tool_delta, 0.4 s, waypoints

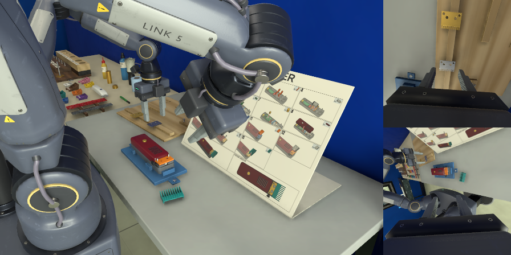R -12 228 483, -40 71 58, 40 71 -58, 46. L -139 414 952, 0 100 -1, 76 1 65, 56. Base. Camera 469, -1 44 90, 100 3 0

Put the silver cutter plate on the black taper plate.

R499500500 L498500519500500500500 B500500500
